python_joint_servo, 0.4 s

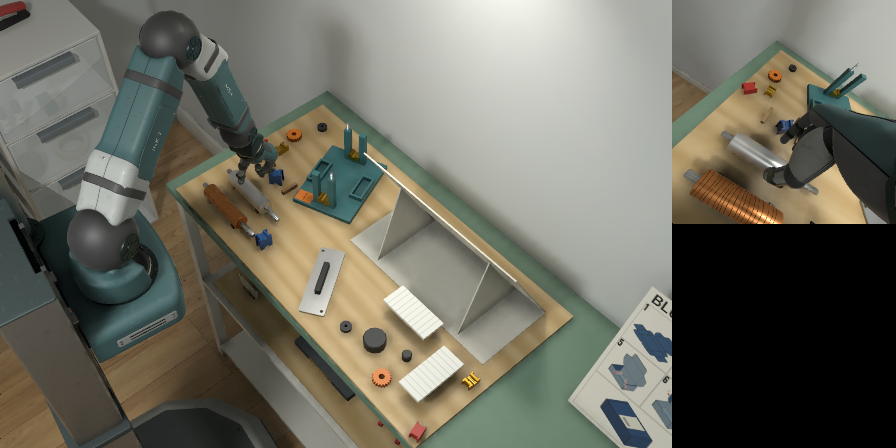R joints -31 46 117 -4 31, 454 268 83, -32 17 -93, 95 8 -31, 28, tips 15 17 124, 15 77 126, 6 43 74. Torso joints 806. Base. Camera -35 -896 1467, 32 53 -78, 84 -55 -2
arm.servo_j([-0.533, 0.804, 2.041, -0.076, 0.540])
arm.gripper.move(0.028)
arm.move_thumb(0.015, 0.017, 0.124)
arm.move_index(0.015, 0.077, 0.126)
arm.move_middle(0.006, 0.043, 0.074)
torso.move(0.806)
base.move(0.000, 0.000, 0.000)

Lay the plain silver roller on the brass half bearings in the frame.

arm.servo_j([-0.537, 0.813, 2.040, -0.086, 0.541])
